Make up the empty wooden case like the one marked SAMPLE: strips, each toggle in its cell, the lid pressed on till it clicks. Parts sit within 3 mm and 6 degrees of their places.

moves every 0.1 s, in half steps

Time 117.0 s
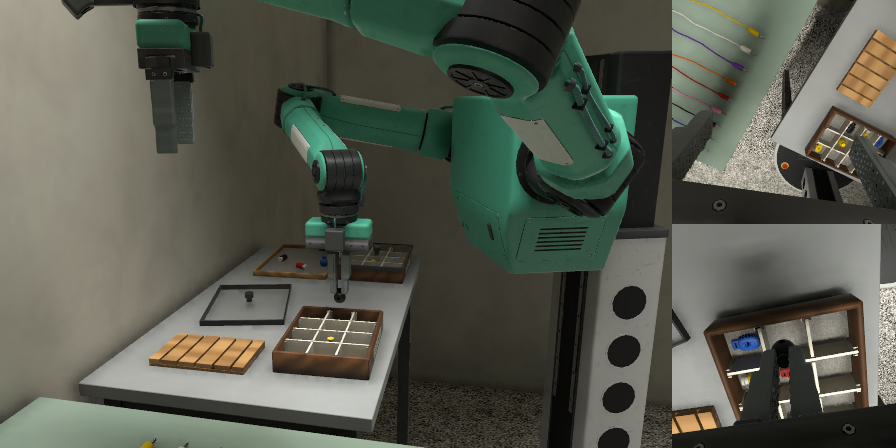C513 R501582486500600500598500480009e479503574 L454510410501600501491500600110e534482372

R501522486498494500500
R500510498
hold
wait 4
R502500504
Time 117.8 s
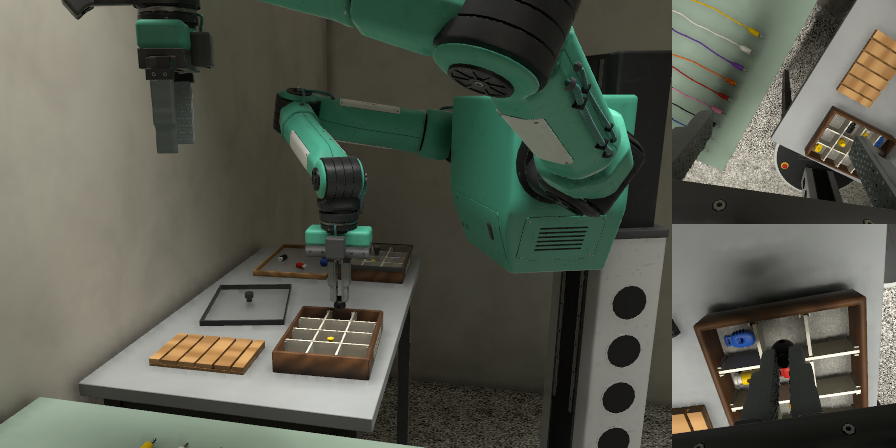C513 R501584485501600500598499481009e479505572 L454510410501600500491500600110e534482372

hold
hold
hold
R500508502500498500500
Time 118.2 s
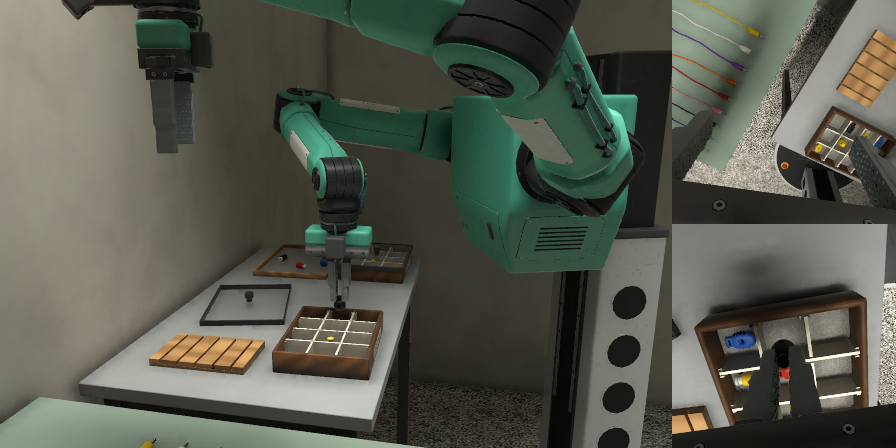C513 R501585485501600500598499482009e479505572 L454510410501600500491500600110e534482372

R502518502
R502528502
R502534502
R502532502
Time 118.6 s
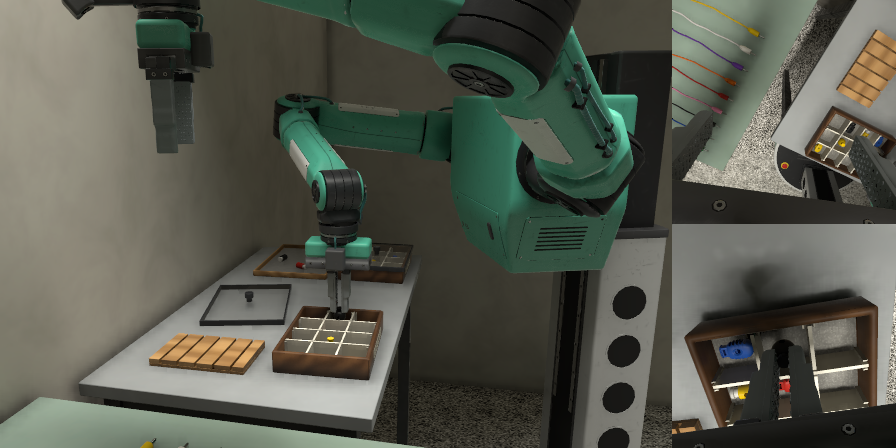C513 R501591485501600500598499482009e478509571 L454510410501600500491500600110e534482372

R502526502
R502518502
R502512500
hold
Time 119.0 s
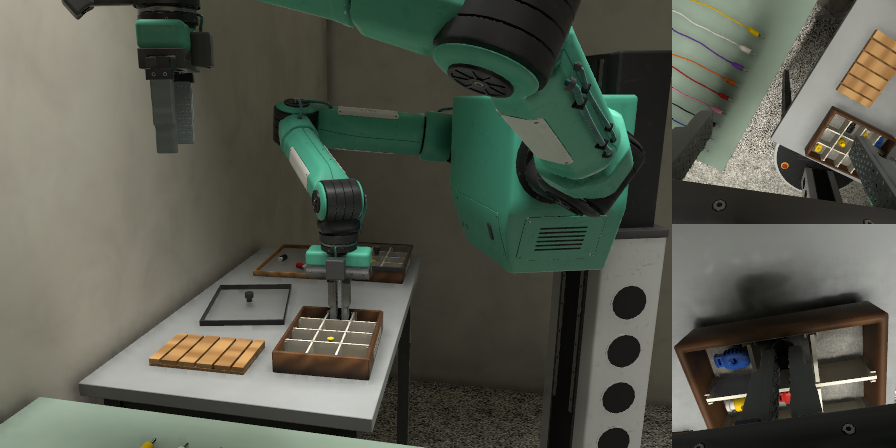C513 R501594485501600500598499482009e478511571 L454510410501600500491500600110e534482372

R502502502500500500510
R500500502500500500505
hold
hold
R502498500
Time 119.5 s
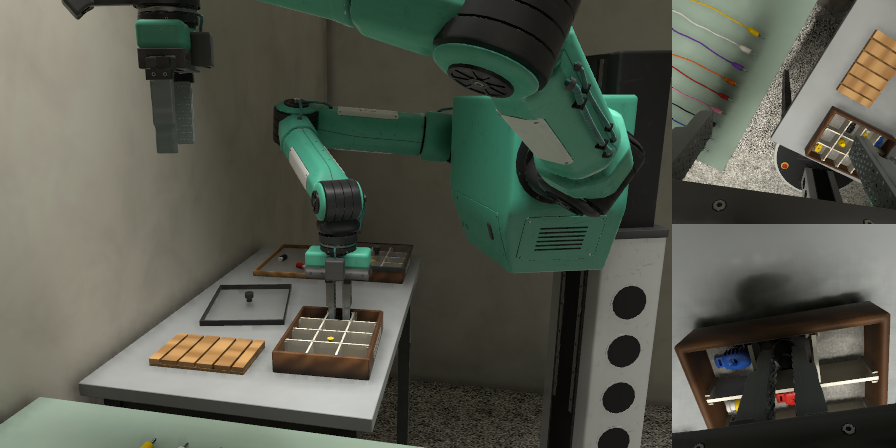C513 R501594485501600500598499482014e478511571 L454510410501600500491500600110e534482372

R502486500
R502474502
R502464502
R502458504500502500500
